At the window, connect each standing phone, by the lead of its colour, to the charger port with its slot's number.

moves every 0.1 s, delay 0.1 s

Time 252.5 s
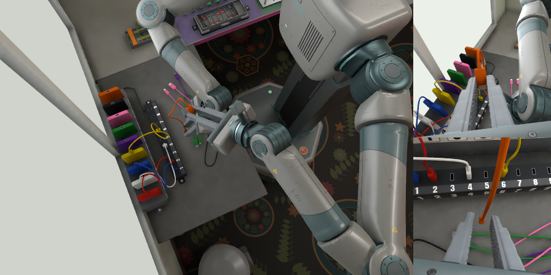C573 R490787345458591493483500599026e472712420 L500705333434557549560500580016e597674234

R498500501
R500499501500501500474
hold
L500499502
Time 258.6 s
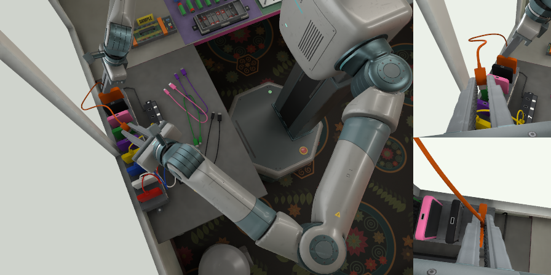C573 R421757375460590483461500592007e463684470 L453717324434556550560500580016e568679244

hold
hold
hold
hold
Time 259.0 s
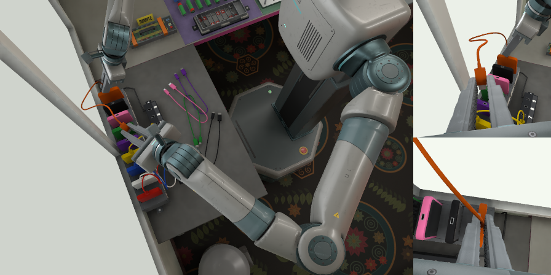C573 R420756375461590483461500592007e463683470 L453717324434556550560500580016e568679244

R501498500
hold
R501500500
R501502500
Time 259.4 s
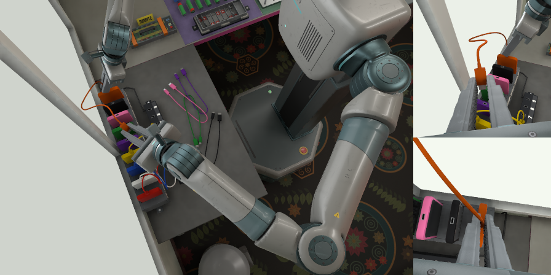C573 R420756375461590483461500592007e463683470 L453717324434556550560500580016e568679244

R502504501
hold
R501501501500500500512
hold
